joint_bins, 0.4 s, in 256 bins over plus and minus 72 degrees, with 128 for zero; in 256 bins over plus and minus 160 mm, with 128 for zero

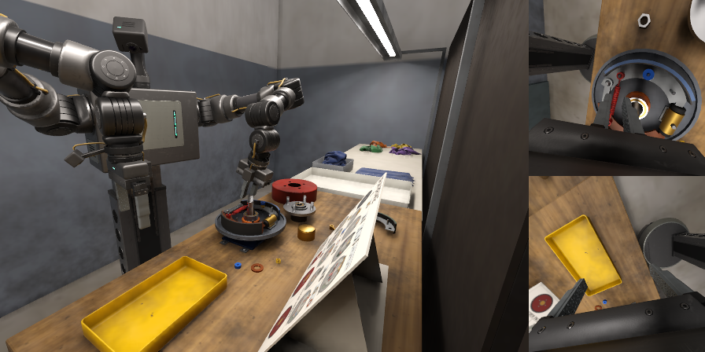R joints 118 29 -115 116 -69 18 85, 478 -205 190, 0 0 -100, -100 0 0, 110. L joints 105 25 -112 107 -70 27 95, 438 164 123, -31 -7 -95, 92 22 -32, 20. Torso joints 752. Base. Camera 1037 -368 425, -67 69 -27, 71 70 2

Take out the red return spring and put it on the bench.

128 128 128 128 128 128 128 255 127 128 128 128 129 127 128 46 128 128 128 128
